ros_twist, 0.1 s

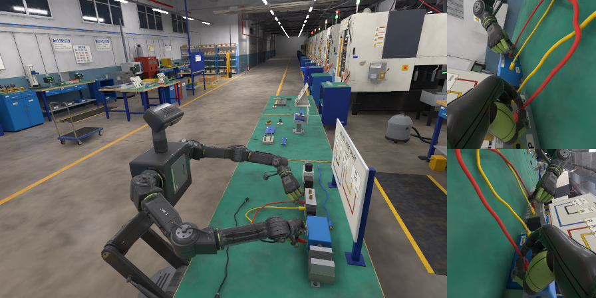R 649 -165 36, 52 16 -84, -3 98 17, 0, tips 21 36 103, 20 53 105, 6 45 63, -10 42 56, -22 42 51. L 646 96 40, 55 -14 -82, 0 99 -17, 0, tips 18 -37 107, 19 -53 109, 7 -45 63, -10 -43 55, -22 -42 51. Base. Camera 595 -1007 743, -25 90 -36, 97 25 -5

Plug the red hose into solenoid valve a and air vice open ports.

right_twist: {linear: {x: 0.016, y: -0.005, z: -0.012}, angular: {x: 0.00, y: 0.00, z: 0.00}}
right_gripper: {position: 0.000}
right_thumb: {thumb_x: 0.000, thumb_y: 0.000, thumb_z: 0.000}
right_index: {index_x: 0.000, index_y: 0.000, index_z: 0.000}
right_middle: {middle_x: 0.000, middle_y: 0.000, middle_z: 0.000}
right_ring: {ring_x: 0.000, ring_y: 0.000, ring_z: 0.000}
right_little: {little_x: 0.000, little_y: 0.000, little_z: 0.000}
left_twist: {linear: {x: 0.016, y: -0.005, z: -0.010}, angular: {x: 0.00, y: 0.02, z: 0.00}}
left_gripper: {position: 0.000}
left_thumb: {thumb_x: 0.000, thumb_y: 0.000, thumb_z: 0.000}
left_index: {index_x: 0.000, index_y: 0.000, index_z: 0.000}
left_middle: {middle_x: 0.000, middle_y: 0.000, middle_z: 0.000}
left_ring: {ring_x: 0.000, ring_y: 0.000, ring_z: 0.000}
left_little: {little_x: 0.000, little_y: 0.000, little_z: 0.000}
cmd_vel: {linear: {x: 0.007, y: 0.000}, angular: {z: 0.01}}
